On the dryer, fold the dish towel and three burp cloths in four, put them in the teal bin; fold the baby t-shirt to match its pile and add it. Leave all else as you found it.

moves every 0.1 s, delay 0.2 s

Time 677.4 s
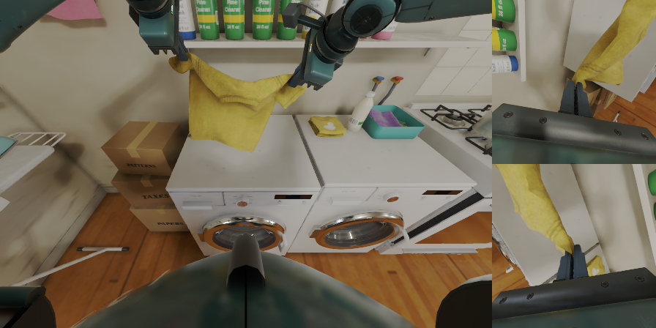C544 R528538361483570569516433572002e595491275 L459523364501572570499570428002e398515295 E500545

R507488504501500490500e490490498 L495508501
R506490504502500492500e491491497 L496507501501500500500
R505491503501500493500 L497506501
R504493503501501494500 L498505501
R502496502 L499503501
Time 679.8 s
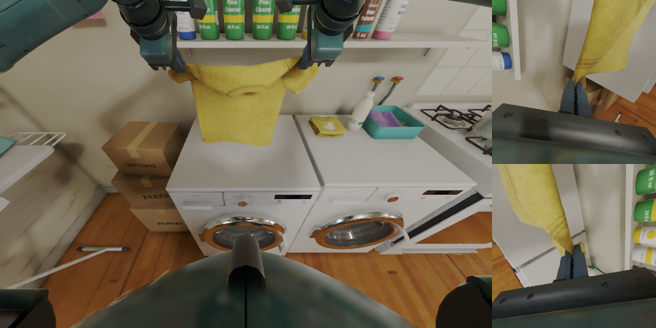C544 R533529365500571571500429571002e596503285 L455529365501571570499570429002e394519294 E500545

Re497527514
R500500501e496527513
R501500501e497520509
hold
hold
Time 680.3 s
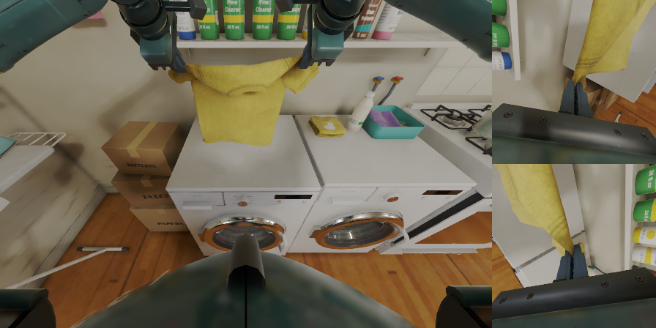C544 R533529365500571571500429571002e595517293 L455529365501571570499570429002e394519294 E500545

hold
hold
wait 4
R500502503 L500502503
R500503506 L500504506
R500504509500501499500 L500506509501500499500
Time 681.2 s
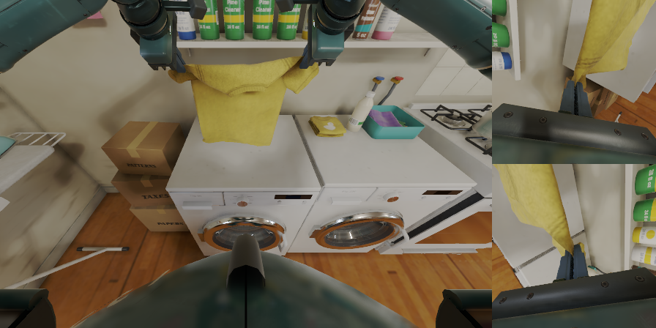C544 R533529365500571571500429571002e595519294 L455529365501571570499570429002e394519294 E500545

R499504509 L500506510
R499505510 L500506510500501499500
R500505511501501500500 L501507511500501499500
R500505512 L501508512
R499506513500501499500 L501509513
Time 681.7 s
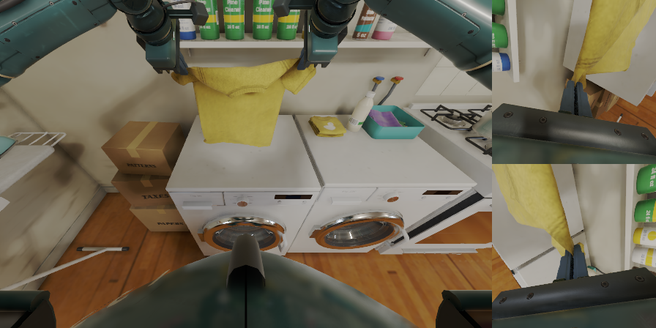C544 R533531369502571571500429571002e593520295 L455532370502571571499571429002e395521295 E500545

R499506514 L501509514500501499500
R500506515500501499500 L500510515
R500507516 L500510516501501499500
R499507517501501499500 L501510516501501499500
R499507517 L501511517
